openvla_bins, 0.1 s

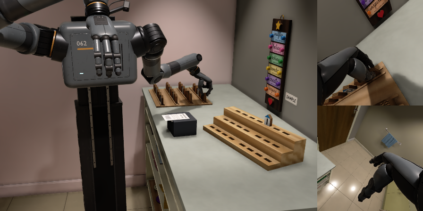R -130 -104 852, 1 95 30, 29 29 -91, 96, tips 17 -13 122, 29 106 123, 6 107 125, -18 107 121. L 277 -72 1921, 1 95 31, -99 6 -14, 11, tips 17 -32 124, 25 -60 125, 6 -60 125, -13 -40 66. Base. Camera 1400, -1 -95 -30

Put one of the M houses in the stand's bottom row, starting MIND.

128 128 128 128 128 128 255 128 128 128 128 128 128 128 128 128 128 128 128 128 127 128 128 128 128 17 128 123 127 128 128 128 128 131 127 128 128 128 128 128 128
